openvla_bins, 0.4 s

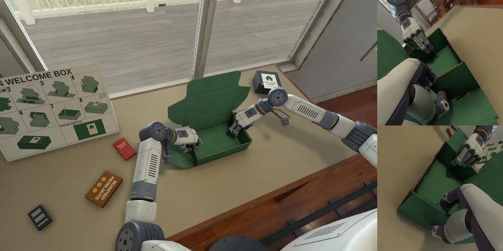R 221 30 914, -18 56 80, -91 20 -35, 17, tips 14 27 125, 23 58 124, 6 60 124, -10 42 53, -22 41 52. L 16 96 852, 18 50 85, -92 39 -3, 0, tips 20 -37 106, 19 -51 108, 6 -45 63, -11 -43 56, -22 -42 51. Base. Camera 775, 9 -59 -80

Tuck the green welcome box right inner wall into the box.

129 123 122 127 128 127 0 128 129 129 128 128 128 128 128 128 128 129 130 128 128 128 128 128 128 128 128 128 22 125 146 134 125 108 133 128 128 129 128 129 130 128 128 128 128 128 128
